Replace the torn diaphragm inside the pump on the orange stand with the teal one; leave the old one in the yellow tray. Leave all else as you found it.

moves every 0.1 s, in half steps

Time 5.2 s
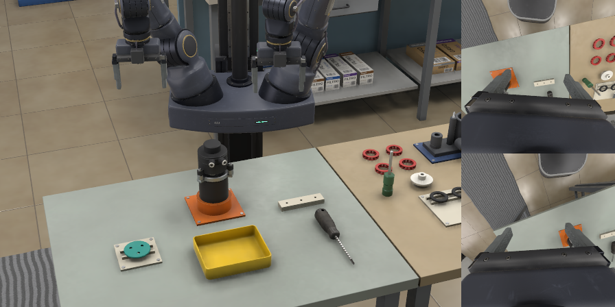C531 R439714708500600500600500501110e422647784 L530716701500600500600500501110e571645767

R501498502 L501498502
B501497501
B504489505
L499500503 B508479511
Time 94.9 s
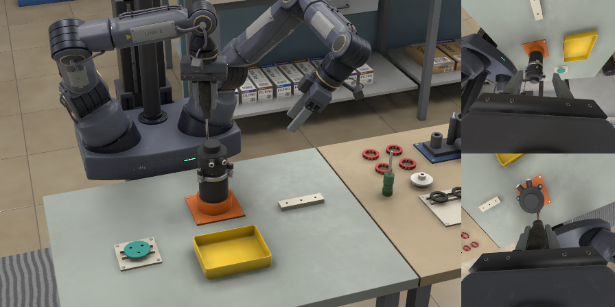C531 R483710669500600500400500505029e405662664 L534714653443582503494500400061e547662727

hold
R496506502500498500500
R496502502
R496490502
R495476503500502500500
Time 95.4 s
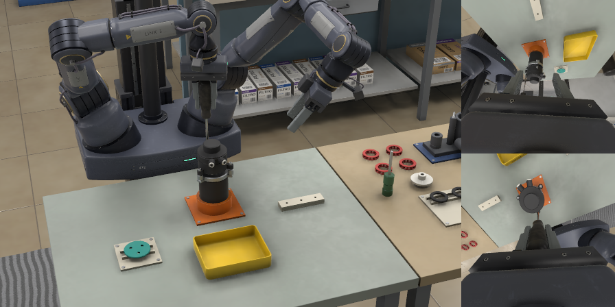C531 R483710669500600500400500505029e405662665 L534714653443582503494500400061e547663727

R479474512500514500500
R461486517500530500500
R447494497500536500500
R444498467500538500500
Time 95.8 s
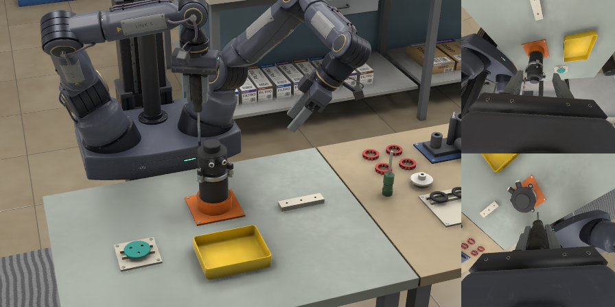C531 R478706671500600500402500519029e398658668 L534714653443582503494500400061e547662727

R456498442500538500500e462502499
R472498429500536500500
R494500425500536500500
R513502431500538500500
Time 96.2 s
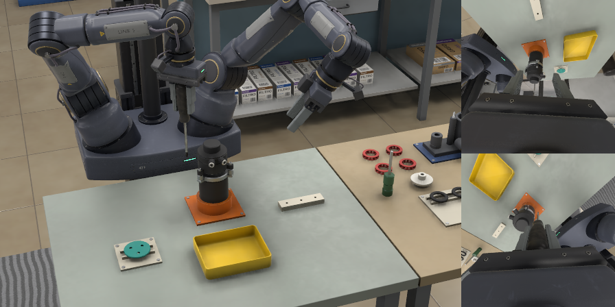C531 R470706655500600500413500548029e393659667 L534714653443582503494500400061e547663727

R528506457500538500500
R537510484500536500500
R530508498498536501500
R519506502498542501500
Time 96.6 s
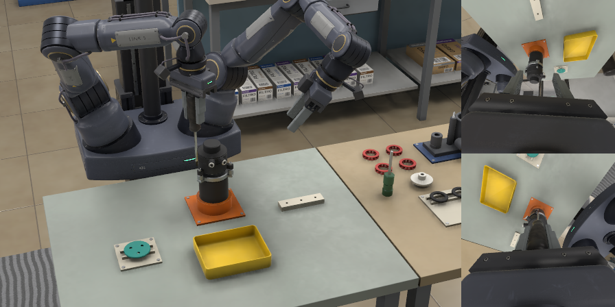C531 R477708649500600500429499571029e401661665 L534714653443582503494500400061e547662727

R505502502499566498500
R499500503499590498500
R497498504500604500500e503486516
R499498503500608500500
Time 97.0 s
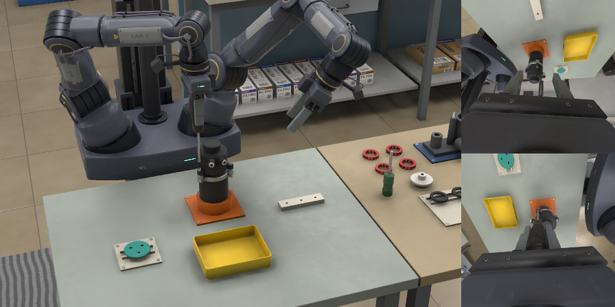C531 R478709650500600500484500599029e402658669 L534714653443582503494500400061e547662727

R498498501500606500500
R496496502499606498500
R496498502499606498500
R496498502500608500500e505490515
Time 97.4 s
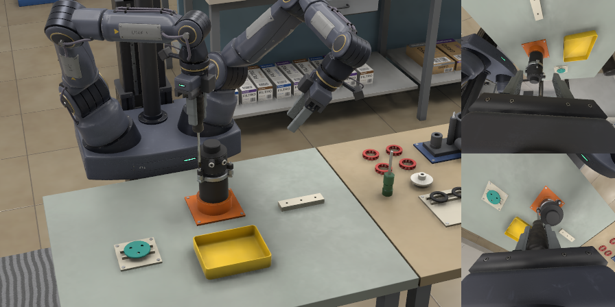C531 R478709649500600500559500581029e403654674 L534714653443582503494500400061e547662727

R498498501500608500500
R498498501500606500500
R496498502499606498500
R497498504499600498500
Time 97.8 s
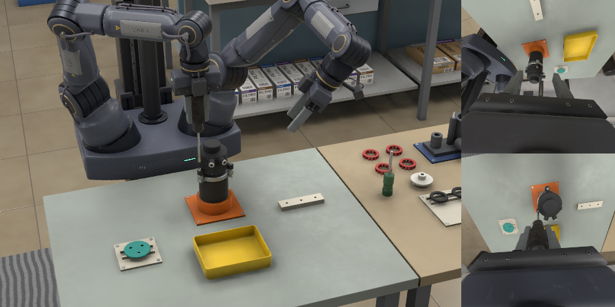C531 R478709649500600500599500515029e405652678 L534714653443582503494500400061e547662727

R497504504500564500500
R498510501500522500500
R497512499
R496510502
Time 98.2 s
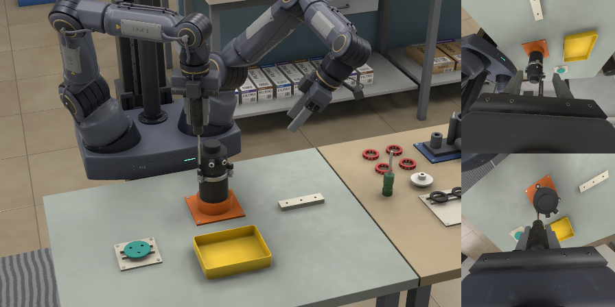C531 R478711649500600500599500486029e405651679 L534714653443582503494500400061e547662727

hold
hold
hold
R498506501502456499500
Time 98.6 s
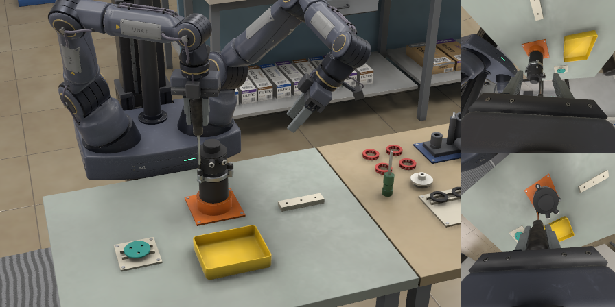C531 R478711649500600499599500486029e405651679 L534714653443582503494500400061e547662727

R498506501500410500500e492516475
R498506501500390500500
R496504502500390500500
R496504502500390500500
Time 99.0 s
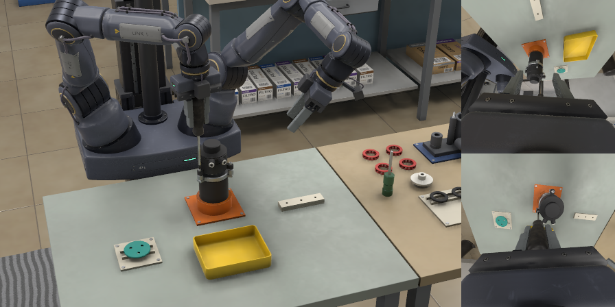C531 R478711649500600500584500554029e404653675 L534714653443582503494500400061e547662727

R496504502500390500500
R498504501500390500500
R498504501500390500500e495522471
R498504501500388500500
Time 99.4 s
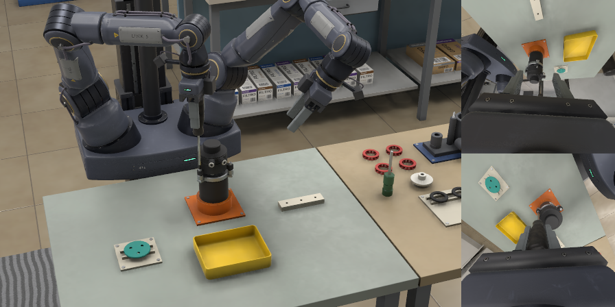C531 R478711650500600499517500598029e402657670 L534714653443582503494500400061e547663727

R498504501500392500500
R496504502500390500500
R496504502500388500500
R496504502500388500500e497526470
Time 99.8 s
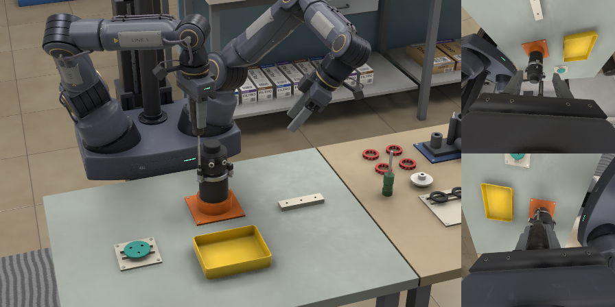C531 R478711649500600500450500587029e402660666 L534714653443582503494500400061e547663727

R498504501500388500500
R498504501500390500500
R498504501500396500500
R496496502500434500500
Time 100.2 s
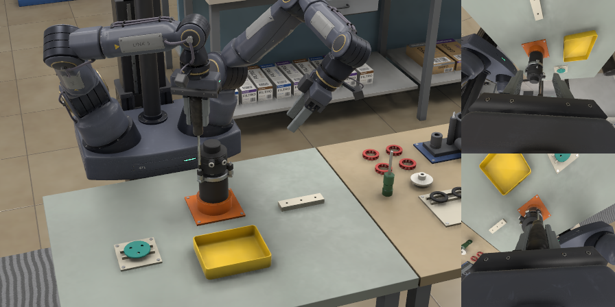C531 R478711650500600500401500515029e402665661 L534714653443582503494500400061e547662727

R496488502502482499500
R496488502500540500500
R498494501500586500500e502486513
R499496503500604500500
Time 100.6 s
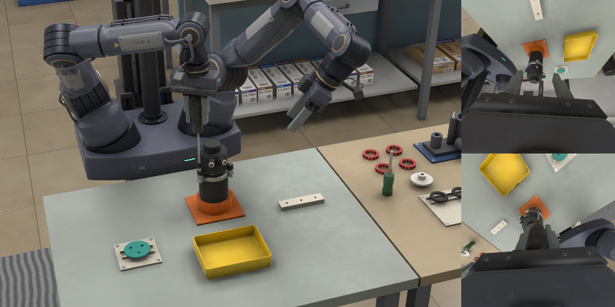C531 R478710649500600500407500537029e402663663 L534714653443582503494500400061e547662727

R498498501500606500500
R496498502500606500500
R497498504499606498500e503484519
R497498504500610500500
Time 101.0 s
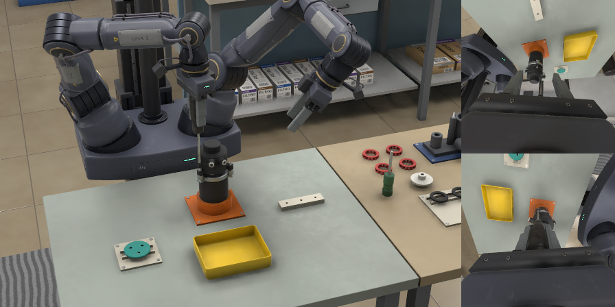C531 R478710649500600500452500588029e402659667 L534714653443582503494500400061e547662727

R498498501500608500500
R498498501500606500500
R496498502500610500500
R496498502500610500500e505488515
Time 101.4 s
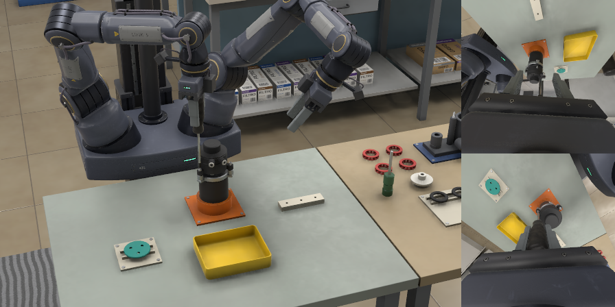C531 R478710649500600500540500591029e403655672 L534714653443582503494500400061e547662727

R498498501500608500500
R498498501500610500500
R496498502499608498500
R496498502499606498500
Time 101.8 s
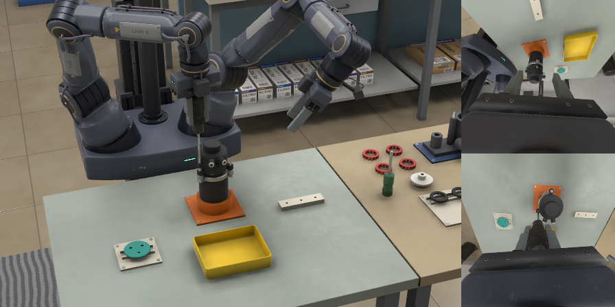C531 R478710649500600500591500543029e404652677 L534714653443582503494500400061e547662727

R496498502500600500500
R499506503500564500500
R498514501500516500500
R496510502500458500500e496510482
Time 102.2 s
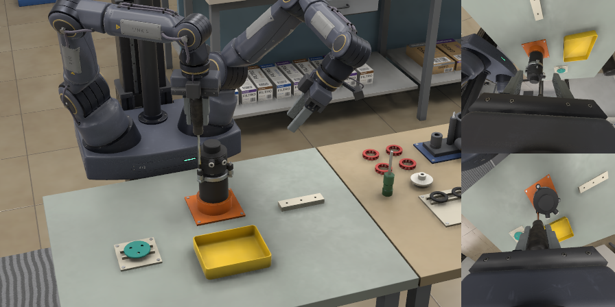C531 R478711649500600500599500487029e405651679 L534714653443582503494500400061e547662727

R496504502500414500500e492516475
R498504501500396500500
R498504501500388500500
R498504501500388500500
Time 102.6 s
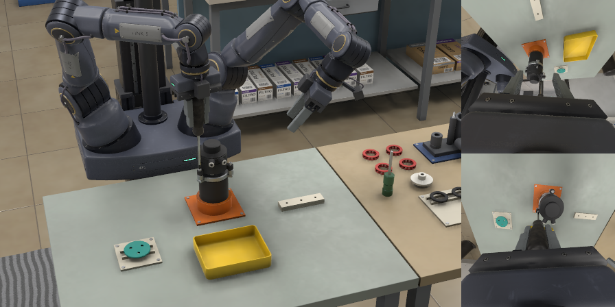C531 R478711649500600500584500554029e404653675 L534714653443582503494500400061e547663727

R496504502500388500500
R496504502500388500500
R496504502500388500500e494522470
R498506501500392500500
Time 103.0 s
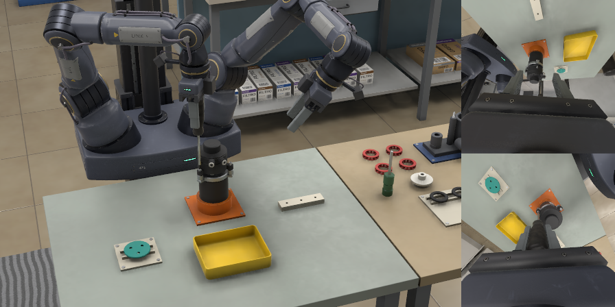C531 R478711650500600499519501598029e402657671 L534714653443582503494500400061e547663727

R498506501500388500500
R498506501500390500500
R498506501500388500500
R498506501500390500500e498526472
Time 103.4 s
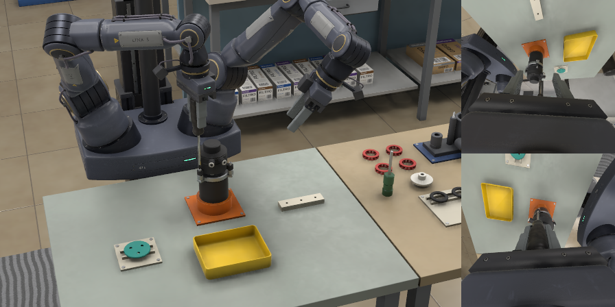C531 R478711650500600500441500581029e402660666 L534714653443582503494500400061e547663727

R496506502502390499500
R496506502502390499500
R496506502500396500500
R498506501500434500500
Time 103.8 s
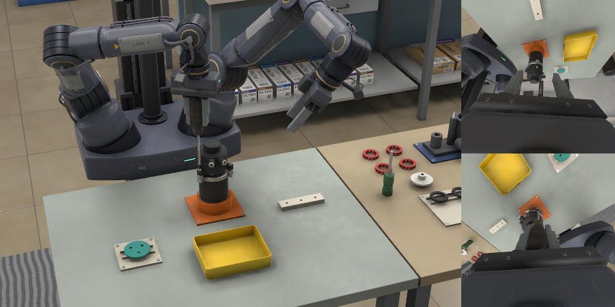C531 R478711650500600499401500516029e402665662 L534714653443582503494500400061e547663727

R498506501502474499500
hold
hold
R496496502500498500500
R496490502500506500500
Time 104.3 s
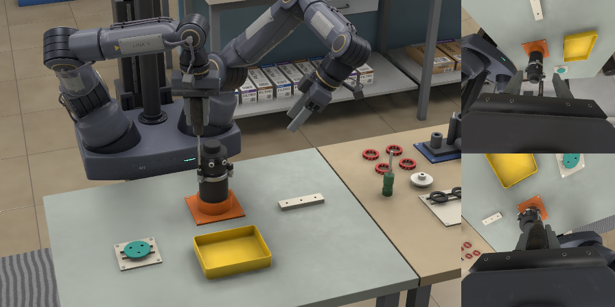C531 R478711649500600500400500505029e402665661 L534714653443582503494500400061e547663727

R498488501500544500500e502494504
R498492501500584500500e501488511
R496496502500602500500e500482518
R497498504500610500500
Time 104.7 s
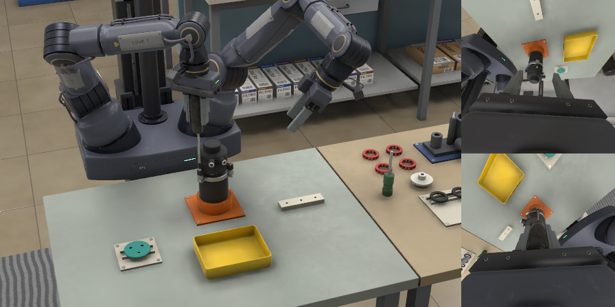C531 R478709649500600500416500554029e402663663 L534714653443582503494500400061e547662727

R499498503500608500500
R498498501499610498500
R496498502499608498500
R496498502500608500500e504486518
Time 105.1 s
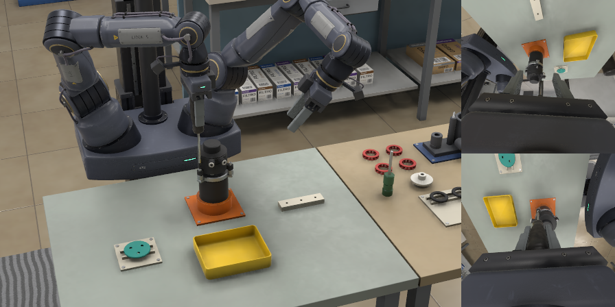C531 R478709649500600500481500598029e402658669 L534714653443582503494500400061e547662727

R498498501500608500500
R498498501500608500500
R496498502500608500500
R496498502500610500500e505490515
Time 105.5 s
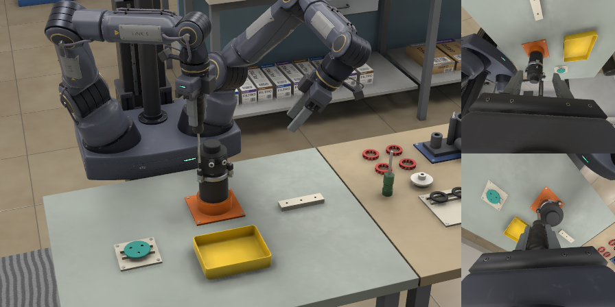C531 R478709649500600500557500582029e403654673 L534714653443582503494500400061e547662727

R498498501499610498500
R498498501499608498500
R497498504500608500500
R497500504500602500500
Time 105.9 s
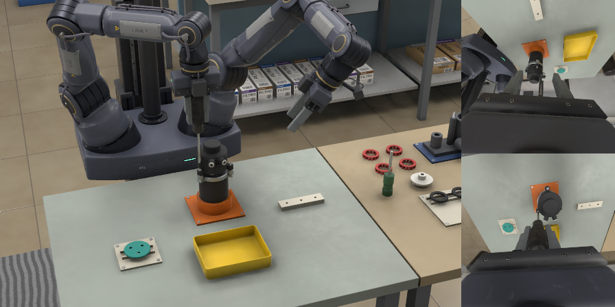C531 R478709649500600500599500515029e405652678 L534714653443582503494500400061e547662727

R498508501500566500500
R498514501500516500500
R496510502500458500500
R496506502500414500500e491514478
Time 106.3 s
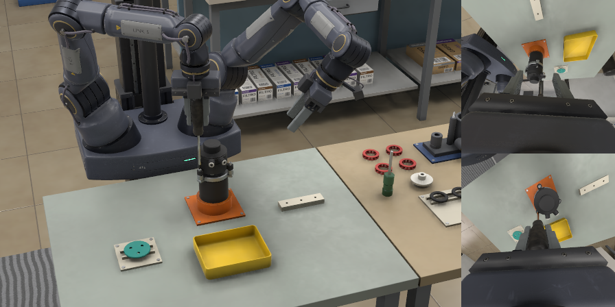C531 R478711649500600499600500499029e405651679 L534714653443582503494500400061e547662727

R496506502500394500500
R496506502502390499500
R498506501502390499500
R498506501500390500500
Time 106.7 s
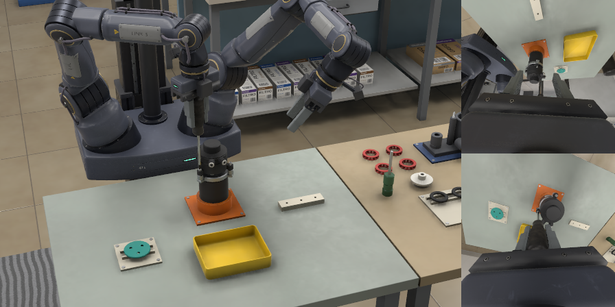C531 R478711649500600500571500570029e403654674 L534714653443582503494500400061e547663727

R498506501500390500500
R496506502500390500500e492522470
R496506502500390500500
R498506501500390500500
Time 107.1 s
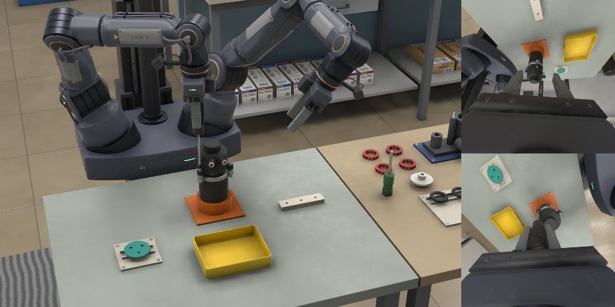C531 R478711650500600500498500600029e402658669 L534714653443582503494500400061e547663727

R498506501500390500500
R498506501500388500500
R496506502500388500500e497526470
R496506502500390500500
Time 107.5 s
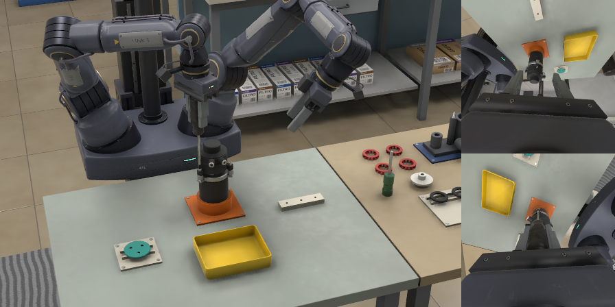C531 R478711650500600499426500568029e402662665 L534714653443582503494500400061e547663727

R496506502502388499500
R498504501502398499500
R498498501500436500500
R496490502500484500500
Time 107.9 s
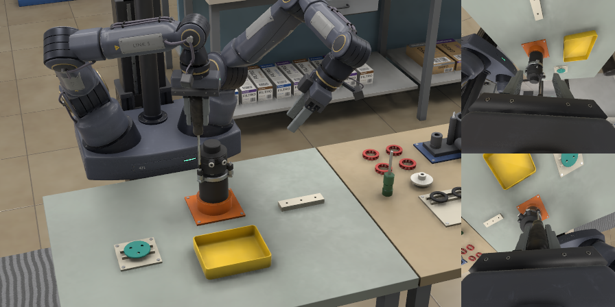C531 R478711649500600500400500507029e402665661 L534714653443582503494500400061e547663727

R496488502500538500500
R496492502500584500500e502486513
R498496501499604498500e501484515
R498498501499606498500
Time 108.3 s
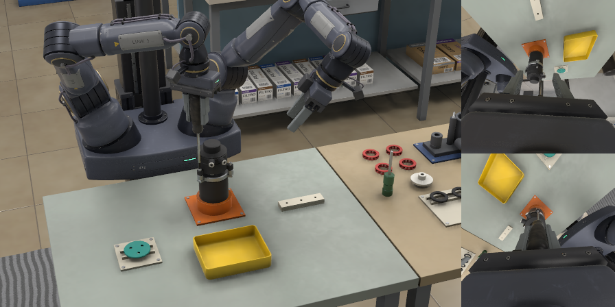C531 R478709649500600500416500554029e402662664 L534714653443582503494500400061e547662727

R497498504500608500500
R497498504500608500500
R498498501500608500500
R498498501500608500500e503488516
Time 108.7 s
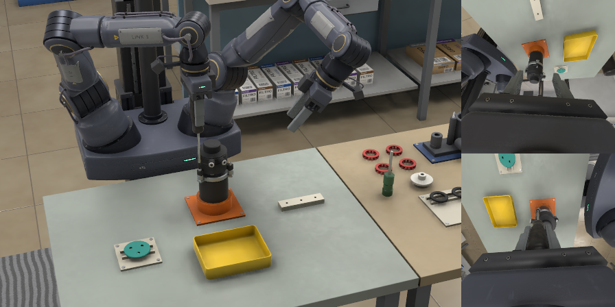C531 R478709650500600500480500598029e402658669 L534714653443582503494500400061e547662727

R498498501499610498500
R496498502499606498500
R496498502500610500500
R496498502502610499500
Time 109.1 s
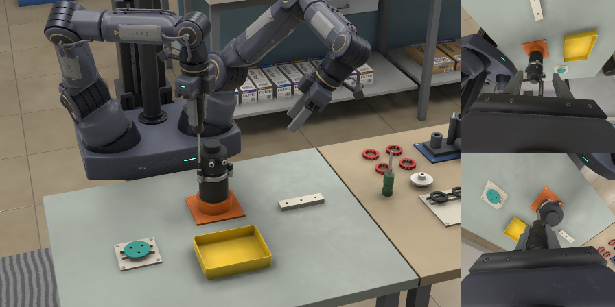C531 R478709649500600500558500582029e403654673 L534714653443582503494500400061e547662727

R498498501500610500500
R498498501500608500500e507492514
R499498503499606498500
R496500502499600498500
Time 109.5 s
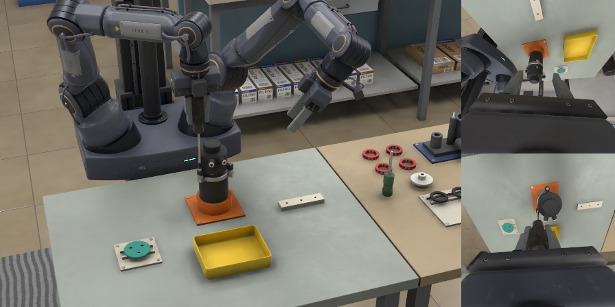C531 R478709649500600500599500515029e405652677 L534714653443582503494500400061e547663727

R496506502500566500500
R496514502500516500500
R498512501500458500500
R498506501500414500500
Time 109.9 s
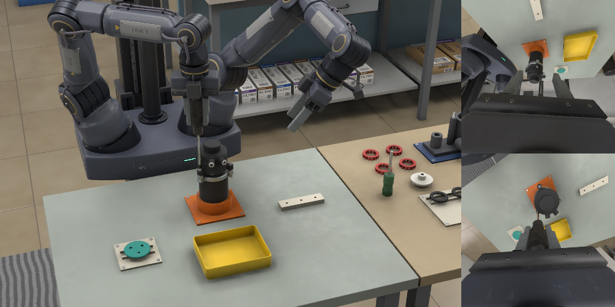C531 R478711650500600499600500499029e405651678 L534714653443582503494500400061e547662727

R498506501500394500500e493516472
R496506502500390500500
R496506502500390500500
R498506501500388500500
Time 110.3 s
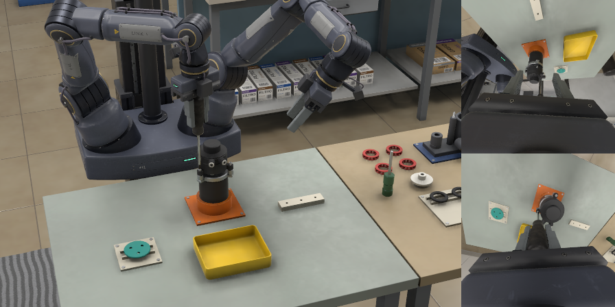C531 R478711650500600499571500570029e403654674 L534714653443582503494500400061e547662727

R498506501500390500500
R498506501500392500500e495522471
R498506501500388500500
R498506501502390499500
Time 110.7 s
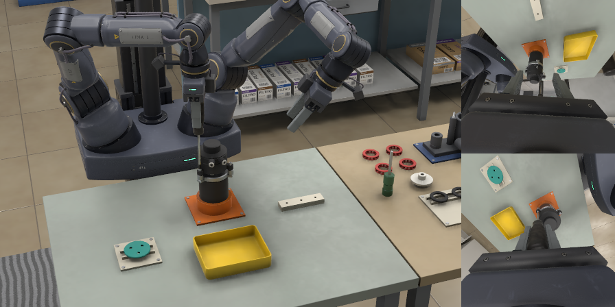C531 R478711650500600500499500600029e402658669 L534714653443582503494500400061e547663727

R496506502502388499500
R496506502500388500500
R496506502500388500500e497526470
R498506501500390500500
